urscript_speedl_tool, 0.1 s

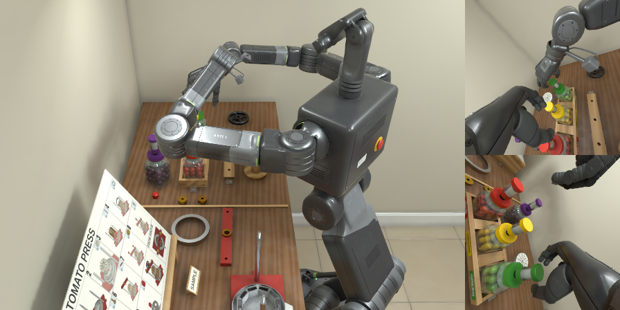R -139 977 1557, -33 90 28, -78 -9 -61, 47, tips 15 16 124, 24 78 126, 6 77 125, -10 41 62, -22 40 56. L -77 877 1388, -2 100 1, 56 1 -83, 45, tips 16 -17 125, 23 -76 125, 6 -76 125, -10 -40 66, -21 -39 59. Base. Camera 1191, 0 63 78, 100 0 0

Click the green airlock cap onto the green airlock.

speedl(in_tool([-0.003, -0.004, -0.029, 0.00, 0.00, 0.00]), a=5) # right
rq_move(129) # right
set_thumb([0.000, 0.000, 0.000]) # right
set_index([0.000, 0.000, 0.000]) # right
set_middle([0.000, 0.000, 0.000]) # right
set_ring([0.000, 0.000, 0.000]) # right
set_little([0.000, 0.000, 0.000]) # right
speedl(in_tool([0.000, 0.000, 0.000, 0.00, 0.00, 0.00]), a=5) # left
rq_move(136) # left
set_thumb([0.000, 0.000, 0.000]) # left
set_index([0.000, 0.000, 0.000]) # left
set_middle([0.000, 0.000, 0.000]) # left
set_ring([0.000, 0.000, 0.000]) # left
set_little([0.000, 0.000, 0.000]) # left
set_base([0.000, 0.000, 0.00])
